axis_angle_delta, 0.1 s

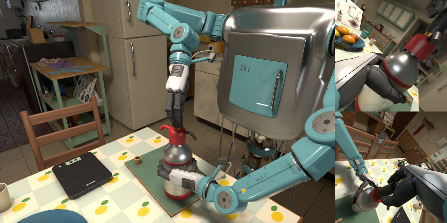R 446 -34 317, 0 -1 -100, 85 53 -1, 41, tips 15 18 124, 24 74 125, 6 75 126. L 446 -40 133, -48 -86 -17, -87 48 0, 88, tips 15 6 124, 21 -98 125, 4 -97 126. Base. Camera 814 421 594, -53 -73 -42, -80 59 -2

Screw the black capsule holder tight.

right position: 0.2 0.0 0.0; rotation: 0.03 0.02 1.00 20.4; gripper: 4.1; thumb: 0.0 -0.1 0.0; index: 0.0 0.0 0.0; middle: 0.0 0.0 0.0
left position: 0.0 0.0 0.0; rotation: 0.84 -0.49 -0.21 0.1; gripper: 7.3; thumb: 0.2 -3.5 0.1; index: 0.0 2.7 0.2; middle: -0.1 1.5 0.0
base: 0.0 0.0 0.0
